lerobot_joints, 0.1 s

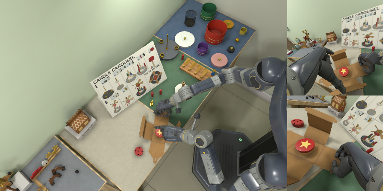R joints 53 35 -86 91 27 -52 43, 524 -98 -3, 1 35 -94, 100 0 1, 4, tips 17 34 106, 18 61 108, 6 44 74, -10 40 66, -22 39 59. L joints 37 32 -80 117 -3 -76 65, 483 23 149, 30 -31 -90, -95 -10 -29, 88, tips 13 28 116, 15 -106 123, 6 -44 74, -10 -40 66, -21 -39 59. Torso joints 496. Base. Camera 469 409 1363, 13 -41 -90, -98 -18 -5
{"right_j1.pos": 53.2, "right_j2.pos": 34.9, "right_j3.pos": -85.5, "right_j4.pos": 90.9, "right_j5.pos": 27.1, "right_j6.pos": -52.1, "right_j7.pos": 42.9, "right_grip.pos": 4, "right_thumb_x.pos": 17.5, "right_thumb_y.pos": 33.5, "right_thumb_z.pos": 106.3, "right_index_x.pos": 18.0, "right_index_y.pos": 60.7, "right_index_z.pos": 108.0, "right_middle_x.pos": 6.4, "right_middle_y.pos": 43.9, "right_middle_z.pos": 73.9, "right_ring_x.pos": -9.7, "right_ring_y.pos": 40.3, "right_ring_z.pos": 65.9, "right_little_x.pos": -21.5, "right_little_y.pos": 38.9, "right_little_z.pos": 59.3, "left_j1.pos": 36.6, "left_j2.pos": 32.3, "left_j3.pos": -79.8, "left_j4.pos": 117.0, "left_j5.pos": -3.2, "left_j6.pos": -76.0, "left_j7.pos": 65.3, "left_grip.pos": 91, "left_thumb_x.pos": 13.3, "left_thumb_y.pos": 27.7, "left_thumb_z.pos": 115.9, "left_index_x.pos": 14.7, "left_index_y.pos": -106.0, "left_index_z.pos": 123.5, "left_middle_x.pos": 6.5, "left_middle_y.pos": -43.9, "left_middle_z.pos": 74.4, "left_ring_x.pos": -9.8, "left_ring_y.pos": -39.9, "left_ring_z.pos": 65.9, "left_little_x.pos": -21.3, "left_little_y.pos": -39.0, "left_little_z.pos": 59.4, "t1.pos": 496.1, "forward.pos": 0.0, "left.pos": 0.0, "turn_left.pos": 0.0}

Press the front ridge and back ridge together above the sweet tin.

{"right_j1.pos": 53.1, "right_j2.pos": 34.7, "right_j3.pos": -85.7, "right_j4.pos": 90.3, "right_j5.pos": 27.0, "right_j6.pos": -51.7, "right_j7.pos": 42.8, "right_grip.pos": 4, "right_thumb_x.pos": 15.9, "right_thumb_y.pos": 33.4, "right_thumb_z.pos": 107.4, "right_index_x.pos": 17.2, "right_index_y.pos": 60.6, "right_index_z.pos": 108.1, "right_middle_x.pos": 6.3, "right_middle_y.pos": 44.0, "right_middle_z.pos": 73.9, "right_ring_x.pos": -9.7, "right_ring_y.pos": 40.3, "right_ring_z.pos": 65.9, "right_little_x.pos": -21.3, "right_little_y.pos": 39.1, "right_little_z.pos": 59.5, "left_j1.pos": 33.5, "left_j2.pos": 26.0, "left_j3.pos": -87.4, "left_j4.pos": 115.8, "left_j5.pos": -23.3, "left_j6.pos": -75.9, "left_j7.pos": 73.7, "left_grip.pos": 91, "left_thumb_x.pos": 13.1, "left_thumb_y.pos": 27.2, "left_thumb_z.pos": 116.0, "left_index_x.pos": 14.7, "left_index_y.pos": -106.2, "left_index_z.pos": 123.4, "left_middle_x.pos": 6.4, "left_middle_y.pos": -43.9, "left_middle_z.pos": 74.0, "left_ring_x.pos": -9.8, "left_ring_y.pos": -40.0, "left_ring_z.pos": 65.6, "left_little_x.pos": -21.4, "left_little_y.pos": -39.1, "left_little_z.pos": 59.4, "t1.pos": 495.7, "forward.pos": 0.0, "left.pos": 0.0, "turn_left.pos": 0.0}
